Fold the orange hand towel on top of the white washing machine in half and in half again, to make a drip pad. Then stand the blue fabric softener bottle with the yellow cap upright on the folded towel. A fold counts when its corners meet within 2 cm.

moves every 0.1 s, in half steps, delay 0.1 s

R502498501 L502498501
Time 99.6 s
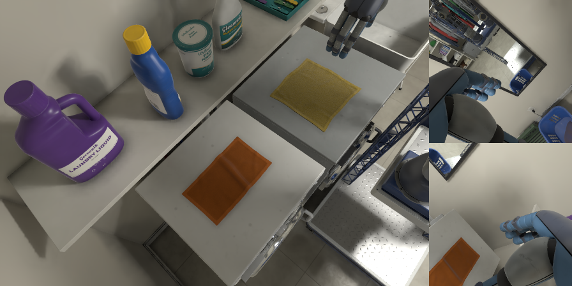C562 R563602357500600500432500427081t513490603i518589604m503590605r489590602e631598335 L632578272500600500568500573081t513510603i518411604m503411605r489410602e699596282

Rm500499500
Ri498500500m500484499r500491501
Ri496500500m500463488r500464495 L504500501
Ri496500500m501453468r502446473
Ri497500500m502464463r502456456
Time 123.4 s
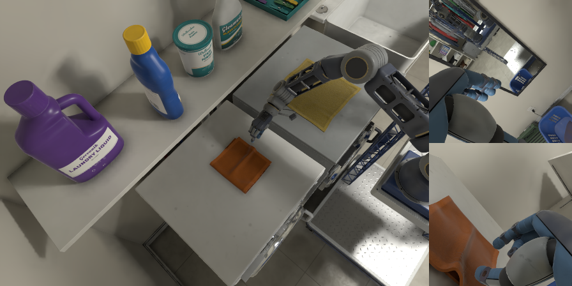C562 R520752381467587464438452438017t513519604i513560606m505536562r492534555e598663393 L632578272500600500568500573081t513510603i518411604m503411605r489410602e699596282

R481508495502518481500
R475510495503524477500e484484482
R471512494504532470500e481482479
R468512495504538467500e475478471
R467510493505544468500e474472466
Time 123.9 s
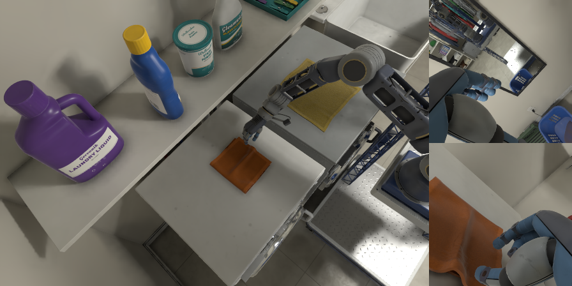C562 R513755380482595473415471456017t513519604i513560606m505536562r492534555e592659387 L631578272500600500568500573081t513510603i518411604m503411605r489410602e699596283

R471510494507550467500e475472464
R474506497508554468500e475470461
R477500499507558472500e475470458
R480496502509560476500e476470457
R487492503511562480500
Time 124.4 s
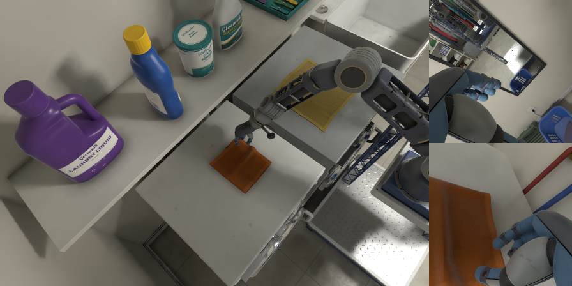C562 R506757379499599484400499504017t513519604i513560606m505536562r492534555e585651376 L631578272500600500568500573081t513510603i518411604m503411605r489410602e699596283

R492486504511560486500e483472458
R496482505512556492500e485474459
R502478504512552495500e486476460
R503476503513546497500e490478465
R506478502511540499500
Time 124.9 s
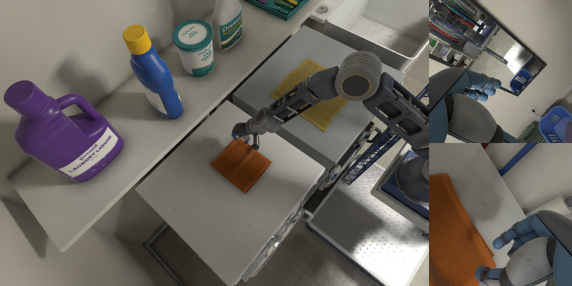C562 R505753381501600495416504553017t513519604i513560606m505536562r492534555e581644366 L631578272500600500568500573081t513510603i518411604m503411605r489410602e699596283

R506480502509532502500
R506486502507522501500
R504490501504514501500
hold
hold
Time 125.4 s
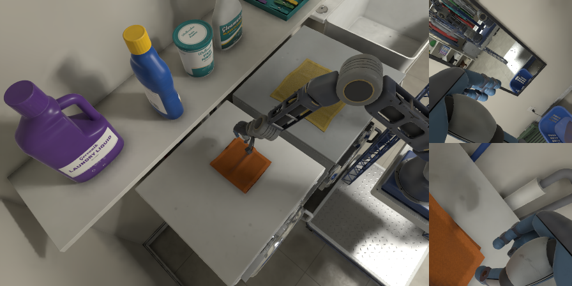C562 R506750381500600500427500569017t513519604i513560606m505536562r492534555e580642362 L631578272500600500568500573081t513510603i518411604m503411605r489410602e699596283

R515512491t500498500i500502500
R530526483t500493500i500507500
R535532480
R535534482
R528536485
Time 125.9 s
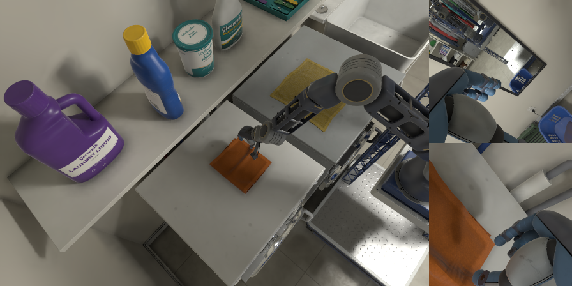C562 R513757377500600500427500568026t513513604i513566606m505536562r492534555e580643363 L631578272500600500568500573081t513510603i518411604m503411605r489410602e699596283

R522538489e496526520
R514538493
R507532498
R502516501
R502504501
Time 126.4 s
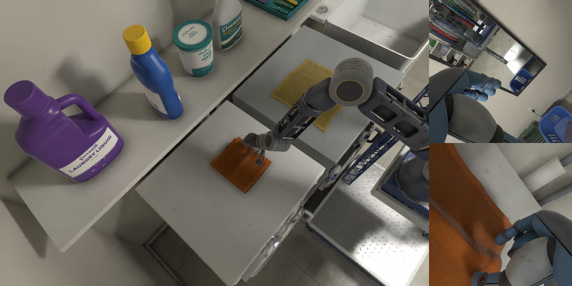C562 R515766375500600500427500569027t513512604i513567606m505536562r492534555e578650366 L631578272500600500568500573081t513510603i518411604m503411605r489410602e699596283

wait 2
Rt500498500i500502500
R502498501
R502500501
R502502501
R503504500
hold
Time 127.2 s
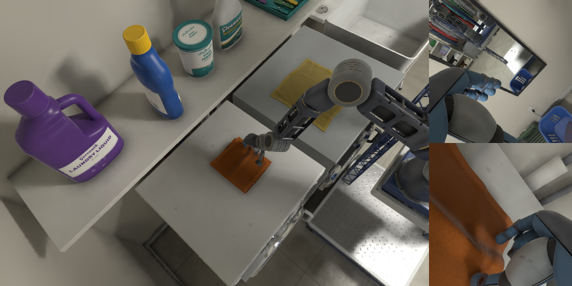C562 R515767375500600500427500569030t513510604i513568606m505536562r492534555e578651367 L631578272500600500568500573081t513510603i518411604m503411605r489410602e699596283

R503502500t500498500i500502500
R502502501
R502502501t500498500
hold
Rt500496500i500504500
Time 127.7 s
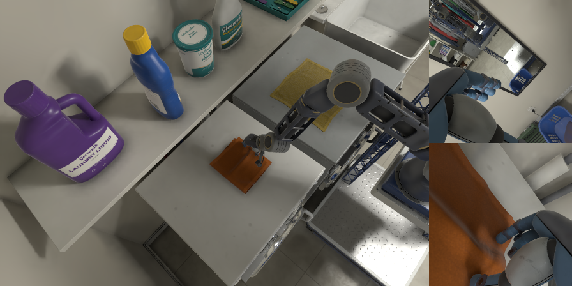C562 R515767375500600500427500569032t513509604i513570606m505536562r492534555e578651367 L631578272500600500568500573081t513510603i518411604m503411605r489410602e699596283

Rt500495500
R503500500t500495500i500505499
Rt500496500
R500500500t500494500i499505500
R500500500i499505500
Rt500495500
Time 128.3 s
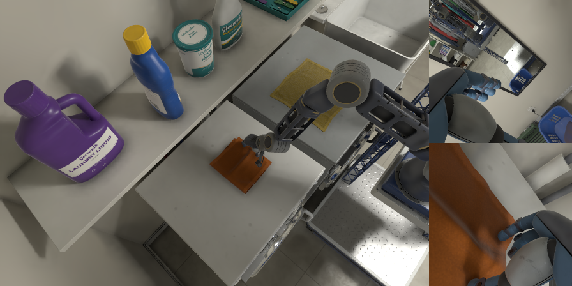C562 R515768375500600500427500569043t512502605i512577605m505536562r492534555e578652367 L631578272500600500568500573081t513510603i518411604m503411605r489410602e699596283

R503500500i500502500
Rt501495500i501504500
R502502501
Rt501494499i501506499
R503500500t500495499
Rt500492499i500507499
Ri500506500
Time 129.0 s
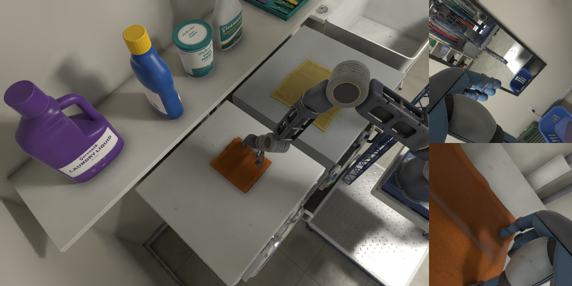C562 R515768375500600500427500569050t513497604i513582605m505536562r492534555e578652367 L631578272500600500568500573081t513510603i518411604m503411605r489410602e699596283

hold
hold
R502500501t500507502i500491502
Rt500520503i500480503m500500498r500500498
Rt501531502i501470501m500500497
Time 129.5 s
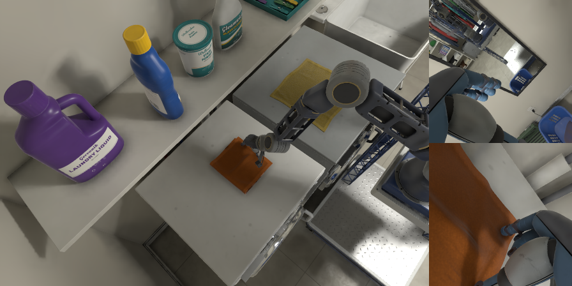C562 R515768375500600500427500569053t513494605i513582606m505536562r492534555e578652367 L631578272500600500568500573081t513510603i518411604m503411605r489410602e699596283

Rt501530500i501473499r500500497
Rt501521499m500500497
Rt502522492i503479490m500500497r500500498
Rt502526491i503477491r500500498
Rt501517494i502486495m500500497r500500498
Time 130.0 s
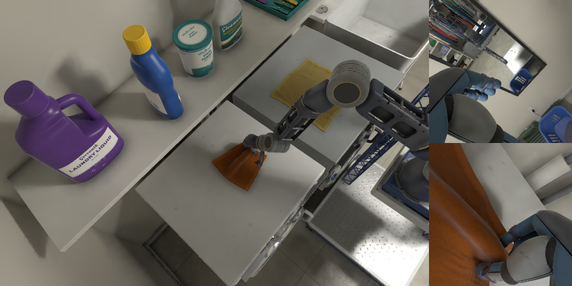C562 R515768375500600500427500568003t513527604i515548604m505537557r492534552e578652367 L632578272500600500568500573081t513510603i518411604m503411605r489410602e699596283

Rt500511497i500491498r500500498
Rt499509498i498494499m500500498r500500498
Rt500507498i499495499m500501498r500501498
Rt500506499i499496499m500501500r500501499
R502498501m500500501r500501501
Rm500500502
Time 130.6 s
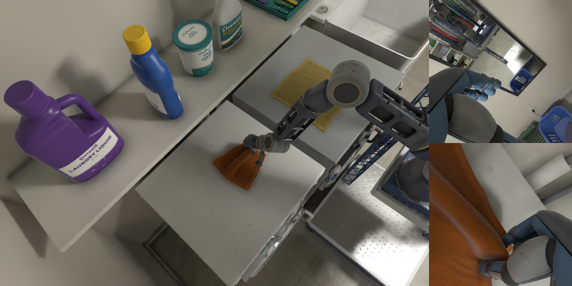C562 R515768375500600500427500568003t512527605i513549605m506537554r492535548e578652366 L631578272500600500568500573081t513510603i518411604m503411605r489410602e699596283

Rm500500502r500500502
Rm500500502
R502498501
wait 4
R503500500t501503499i500499500m500500501r500500501
R504502501t500487502i499516503m500500502r500499502
R504504501t501469500i499534500r500499504
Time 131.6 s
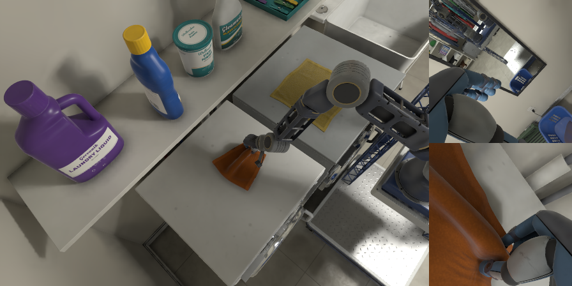C562 R515768375500600500427500569007t512525605i513552607m506537558r492535551e578651366 L631578272500600500568500573081t513510603i518411604m503411605r489410602e699596283

Rt501464498i500537497m500500502r500499504
Rt501467494i501532493m500500502
Rt501476493i502521493m500500503
Rt501485494i502513495
Ri501507497
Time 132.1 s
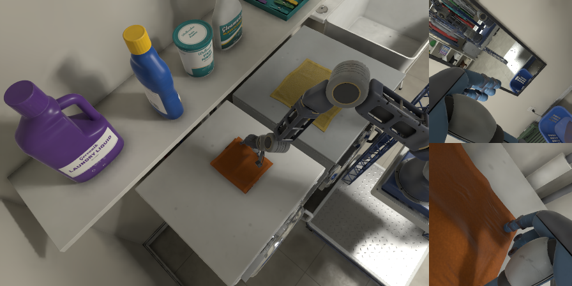C562 R515768375500600500427500569072t513483601i514596601m506537561r492534555e578652367 L631578272500600500568500573081t513510603i518411604m503411605r489410602e699596283

Ri499497502
Rt500506503i499491504
Rt499509504
Rt499509504i499495502
Rt500506502i500496501
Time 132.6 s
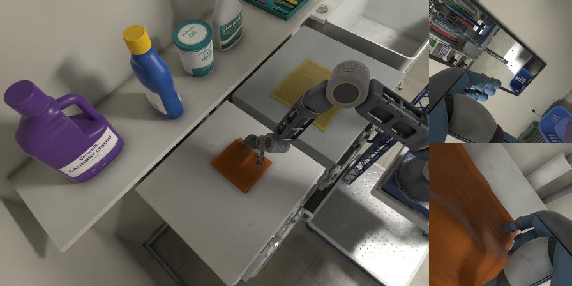C562 R515768375500600500427500569065t513486602i513591603m506537562r492534555e578652367 L631578272500600500568500573081t513510603i518411604m503411605r489410602e699596283

Rt500504501i500497501
Rt500504501i500497501
hold
hold
hold
Ri500499500
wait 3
Ri500500499
R502500501t500501500i500499500
Ri500498501
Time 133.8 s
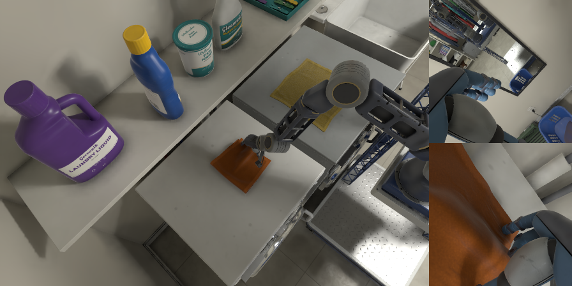C562 R515768375500600500427500569060t513490603i513588603m506537562r492534555e578652367 L631578272500600500568500573081t513510603i518411604m503411605r489410602e699596283

Ri500496501
Rt500502500i500495502
Rt500503500i500494502
R503500500t501503500i501494501
Ri501494501
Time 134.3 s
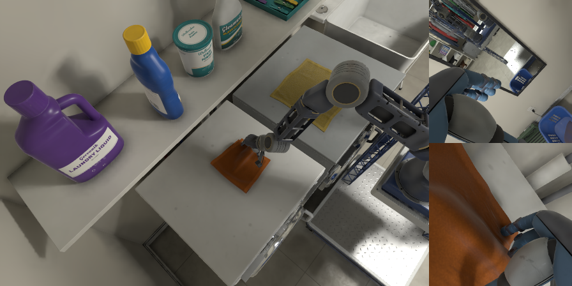C562 R515768375500600500427500569056t513492603i513583605m506537562r492534555e578652367 L631578272500600500568500573081t513510603i518411604m503411605r489410602e699596283

hold
Ri500496501
hold
Ri500496501
R503494500t500501500i500496501
R503480500
R500466500
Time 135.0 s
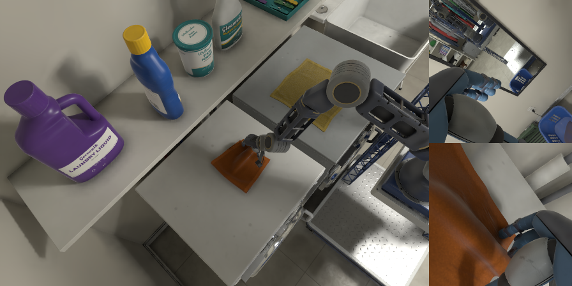C562 R516766375500600500427500568052t513493603i513578606m506537562r492534555e578650366 L631578272500600500568500573081t513510603i518411604m503411605r489410602e699596283

R496456502t500497501i500505500
R491454505t499496501i499510498
R481454508i499510498e507472485
R473454511i500506498e503480484
R469456513t500499500i500503499
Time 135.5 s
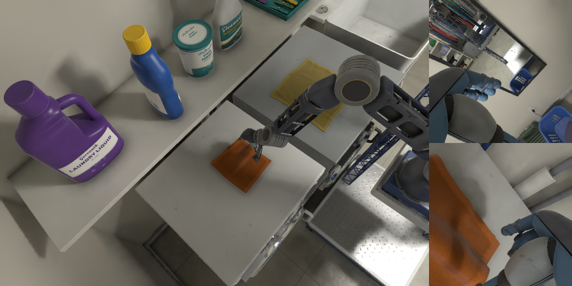C562 R511755377500600500427500568059t513490603i512587605m506537562r492534555e580642362 L631578272500600500568500573081t513510603i518411604m503411605r489410602e699596283

R475466511
R489484504
hold
hold
hold
R490500497t500512501i500488501
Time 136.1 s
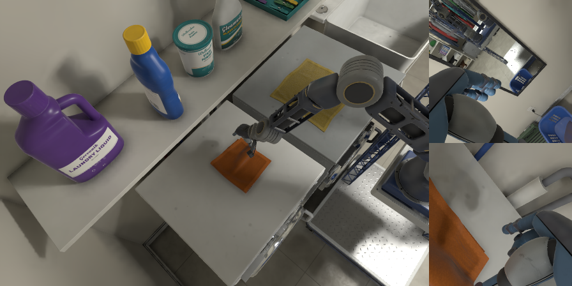C562 R508751378500600500427500568061t513489603i513589604m506537562r492534555e580641360 L631578272500600500568500573081t513510603i518411604m503411605r489410602e699596283

R478504492500504500500
R475506490t500512501i500487501
R475504490500504500500i500488500
R475504492500506500500t500503499i500487500
R475504490500506500500t500503498i500489500
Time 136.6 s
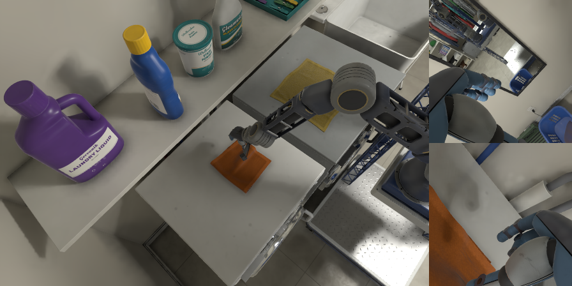C562 R501753376500600500430500571037t513504605i513568605m506537562r492534555e575646357 L631578272500600500568500573081t513510603i518411604m503411605r489410602e699596283

R476506491t500508499i500495500
R478510492500504500500t500510500i500495500
R478512492t500511500
R479516493502504501500t500502500i500496500
R487518497t500510498i501487497m500500499r500500499
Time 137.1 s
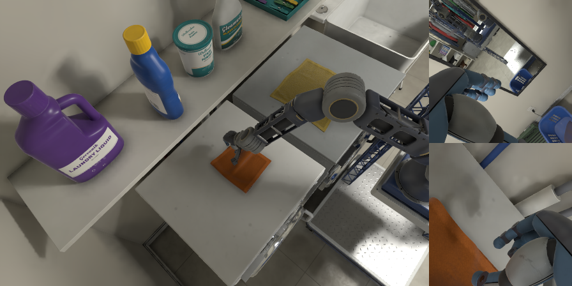C562 R494756373500600500433500574022t513515605i513560605m506537562r492534555e571652355 L631578272500600500568500573081t513510603i518411604m503411605r489410602e699596283

R491520498t500504500i500499500m500500501r500500501
R493520499t500504500r500500501
R496520499r500500501
R498518499
R500518500i500501500
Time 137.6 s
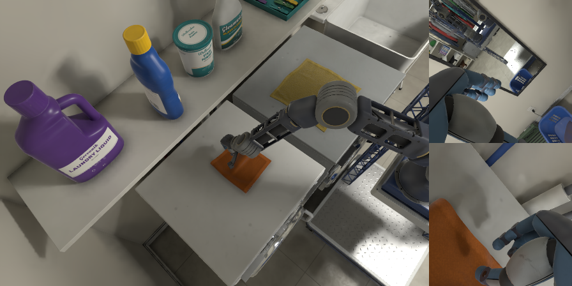C562 R492762373500600501433500574017t513519604i513559605m506537563r492534556e569658354 L631578272500600500568500573081t513510603i518411604m503411605r489410602e699596283

R499518502
R499514502
hold
R503500500
hold
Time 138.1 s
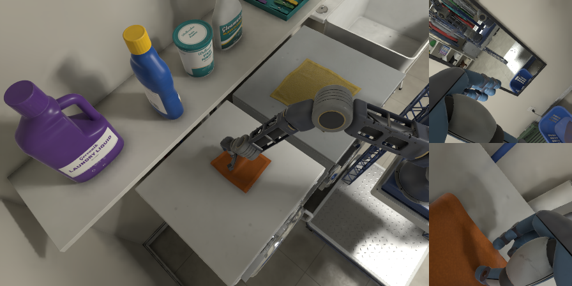C562 R491766373500600501433500574017t513519604i513559605m506537563r492534556e568661354 L631578272500600500568500573081t513510603i518411604m503411605r489410602e699596283

hold
R502498501
R499500504
R498502506
R499504504
R502504501
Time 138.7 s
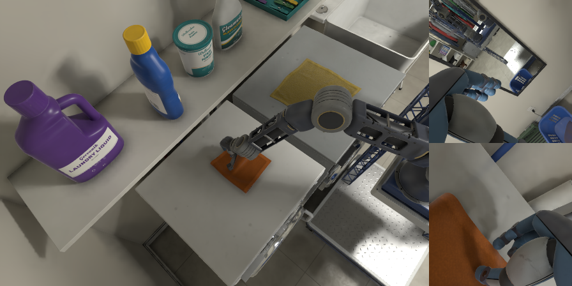C562 R491766374500600500433500574017t513519604i513559605m506537563r492534556e567662354 L631578272500600500568500573081t513510603i518411604m503411605r489410602e699596283

hold
R502500501
R502502501
hold
R503500500
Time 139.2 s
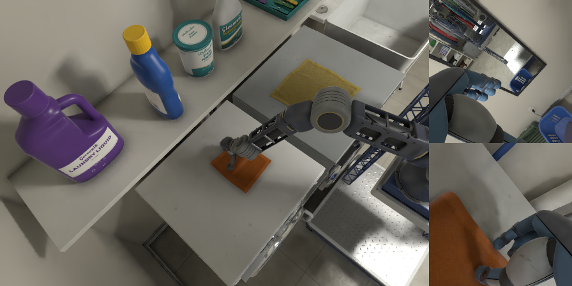C562 R491767374500600501433500574017t513519604i513559605m506537563r492534556e567663354 L631578272500600500568500573081t513510603i518411604m503411605r489410602e699596283

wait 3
R502502501
hold
R503502500
hold
R503502500
Ri500501500
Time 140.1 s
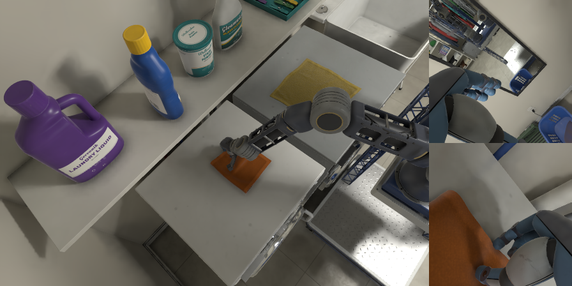C562 R491768374500600501433500574016t513520605i513560605m506537563r492534556e567663354 L631578272500600500568500573081t513510603i518411604m503411605r489410602e699596283

hold
Rt500499501
hold
Ri499501500
Rt500505500i500496500
Rt500506500
Ri500496500
Rt500506499i500495500
Rt500506499
Ri500495500
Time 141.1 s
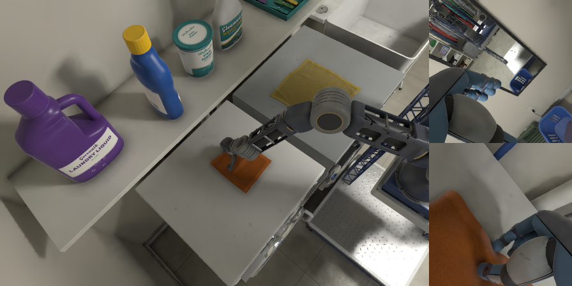C562 R491768373500600500433500574009t512525605i513555605m506537563r492534556e567663354 L631578272500600500568500573081t513510603i518411604m503411605r489410602e699596283

Rt500504500i500495500
Rt500504500i500495500
Ri501495500
Rt501505500i501494500
Rt500506500i501494500
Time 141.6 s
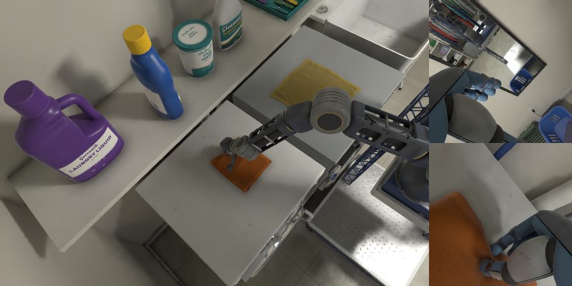C562 R491768373500600501433500574003t512528605i513549606m506537563r492534556e567663354 L631578272500600500568500573081t513510603i518411604m503411605r489410602e699596283

R503502503t500507500i501493499
Rt500502499i501491498
Rt501509497i502491497r500500499
R503502500t502521492i503480492m500500498r500500498
R503502500t503531487i505472486m500500497r500500497
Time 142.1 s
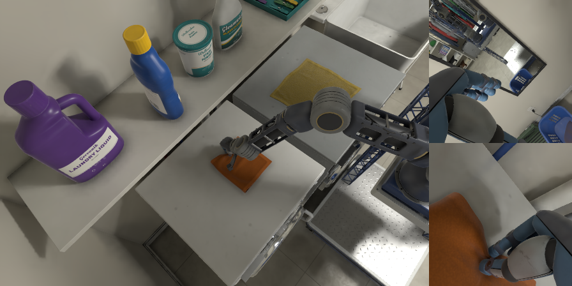C562 R491768374500600501433500574000t513528605i514545606m506537563r492534556e567663354 L631578272500600500568500573081t513510603i518411604m503411605r489410602e699596283

Rt503533484i505470483
Rm500500497r500500498
Rm500500497r500500498
Rr500500498
Rm500500497r500500498
R507492498503498503500r500500498
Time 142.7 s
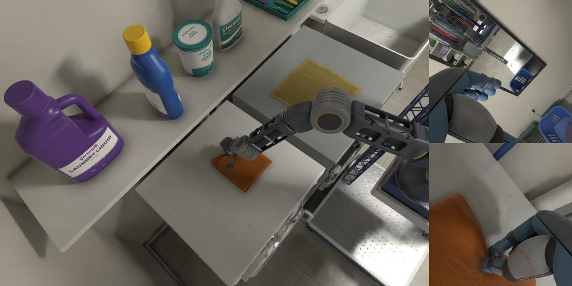C562 R491768374500600501433500574000t512531605i514544606m506537557r492534551e567663354 L631578272500600500568500573081t513510603i518411604m503411605r489410602e699596283

R514482493508492509500m500500498r500500498
R519474487511488515500m500500498r500500498
R522468482514490517500t504531485m500500498r500501498
R528466479519492518500m500500498
R532470474521496522500m500501498
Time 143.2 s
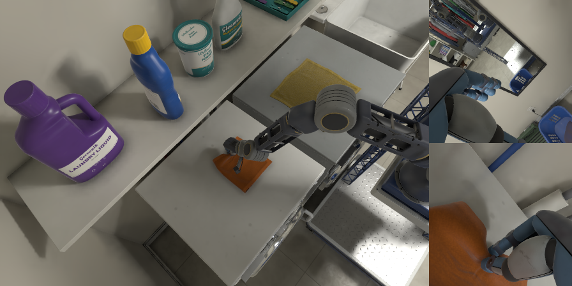C562 R495762371489599510429485568000t512531605i514545606m506537554r492534548e569654350 L631578272500600500568500573081t513510603i518411604m503411605r489410602e699596283

R535474470522498526500r500501499
R537478468524498528500
R538486469522500526500
R540492468524500525500r500501499e485518477
R542496465524500525500e482528475
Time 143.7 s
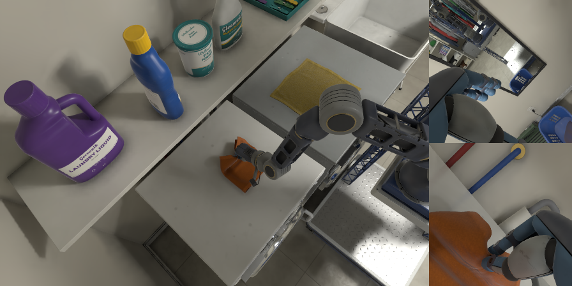C562 R503757363466589530435455561000t512533605i514546606m506538552r492536547e567653345 L631578272500600500568500573081t513510603i518411604m503411605r489410602e699596283

R546502463521500522500
R544508466516500518500
R538512469511500512500
R533518476
R525520482502502501500
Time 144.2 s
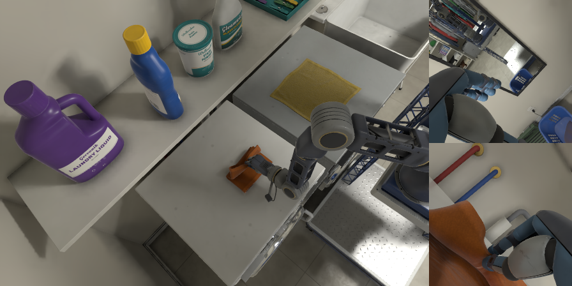C562 R514758354453577543443437552000t512533605i514546606m506538552r492536546e563661338 L631578272500600500568500573081t513510603i518411604m503411605r489410602e699596283

R517516488
R508506494500500503500
hold
R502498501500500500500
hold
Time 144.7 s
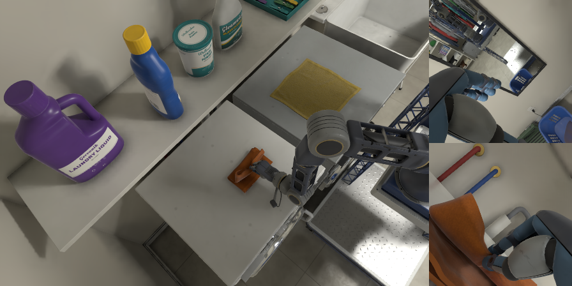C562 R516761351453577543444436552000t512533605i514546606m506538552r492536546e562664336 L631578272500600500568500573081t513510603i518411604m503411605r489410602e699596283

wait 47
Rt503521490i504476488m500499502r500499502
Rt501503498i501495497m500499505r500499504
Rt501488500i499510499m500499508r500498507
Rt501485500i499513498m500501506r500500506
Rt501485500i499514499m500500502r500499505
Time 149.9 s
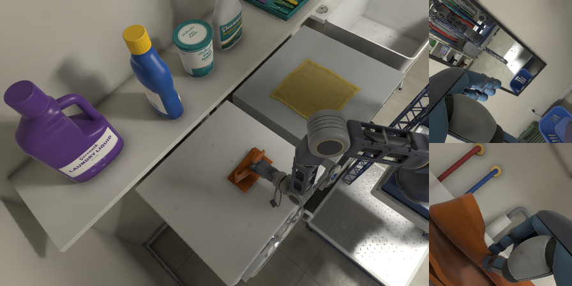C562 R516761352453577543444436552003t512528604i514551605m506537559r492534552e562664336 L631578272500600500568500573081t513510603i518411604m503411605r489410602e699596283

Rt500492500i499507500m500500502
Rt500498500m500499502
R503496500i500499500
R513484490495500496500
R526470478492500491500i500499500e513456506
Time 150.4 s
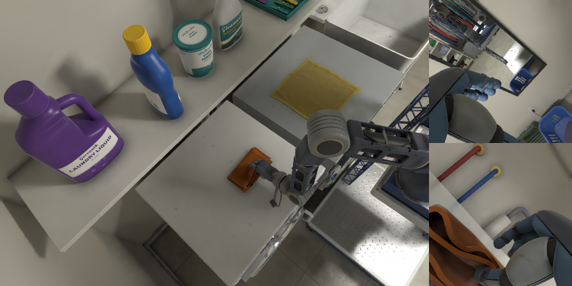C562 R517761351453577543443436553018t513518604i513560605m506536562r492534555e562662336 L631578272500600500568500573081t513510603i518411604m503411605r489410602e699596283

R534464474492500488500
R535462477490498487500
R535460480489500488500
R538456482489500488500
R541452485489500488500
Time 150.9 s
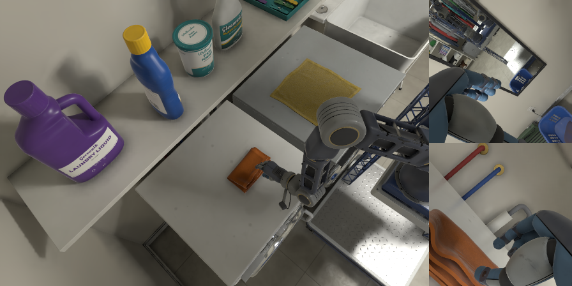C562 R526751344462585535437448558017t513518604i513560605m506536562r492534555e569646337 L631578272500600500568500573081t513510603i518411604m503411605r489410602e699596283

R541452488489500488500
R528468495494500492500
hold
R503498500
hold
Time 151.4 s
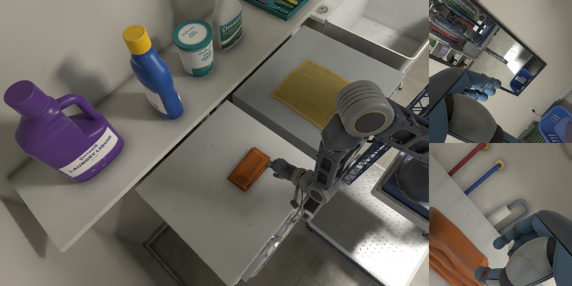C562 R532744342468590530433456560017t513518604i513560605m506536562r492534555e574636337 L631578272500600500568500573081t513510603i518411604m503411605r489410602e699596283

R502500504498500499500
R505508519492500491500e511494527
R511518537484500484500e520488548
R514522546481500479500e525486552
R514524546479500478500
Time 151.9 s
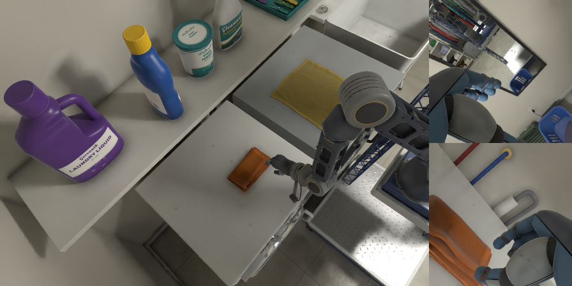C562 R534748348478595521430469564017t513518604i513560605m506536562r492534555e578634345 L631578272500600500568500573081t513510603i518411604m503411605r489410602e699596283

R515524548478500477500
R515524548479500478500
R510514532486500486500
R505504512
hold
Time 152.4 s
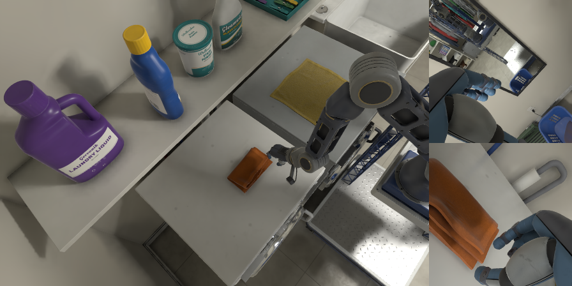C562 R537753357493600507426490567017t513518604i513560605m506536562r492534555e583632354 L631578272500600500568500573081t513510603i518411604m503411605r489410602e700596283

hold
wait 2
R480500515
R459504531
R451504537e494516513
R451502537e494516513
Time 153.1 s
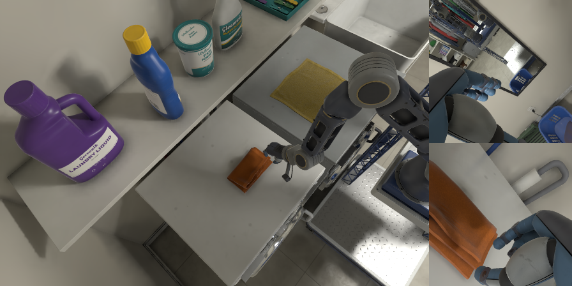C562 R531754361493599507427490567017t513518604i513560605m506536562r492534555e582634355 L631578272500600500568500573081t513510603i518411604m503411605r489410602e700596283

R451502537e491518508
R450504539e489520504
R448504540e488522505
R449506536e485526506
R460520529
